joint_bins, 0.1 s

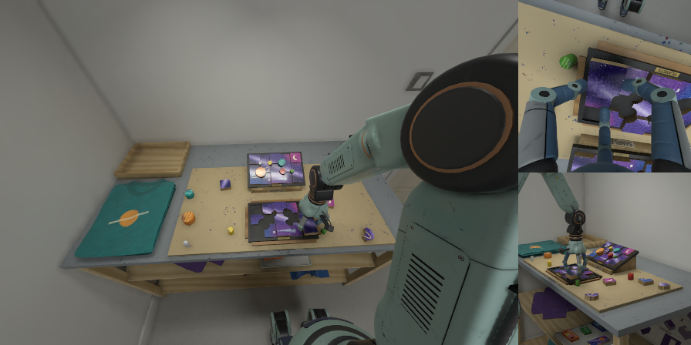R joints 0 16 128 0 28 -74, 357 1 61, 0 0 -100, 28 96 0, 53, tips 0 -36 146, 32 18 146, -26 15 146. Torso joints 270. Base. Camera 52 206 678, 68 -4 -74, -6 -100 0

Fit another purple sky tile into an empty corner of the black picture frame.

128 129 128 126 126 133 68 128 128 128 128 128 128 128 128 128 128 128 128 128
